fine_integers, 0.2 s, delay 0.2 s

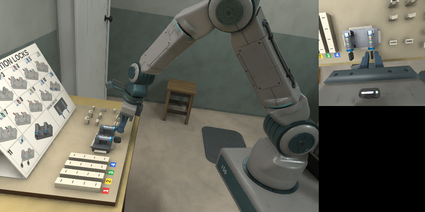R 502 -264 894, 23 -5 -97, -22 -98 0, 16. Base. Camera 572 464 1390, -23 -85 -47, -97 19 14
50186,-26396,89367,30780,-3359,3687,1576,0,0,0

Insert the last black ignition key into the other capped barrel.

48978,-25417,93230,30702,-3329,3727,5576,-14,0,-5
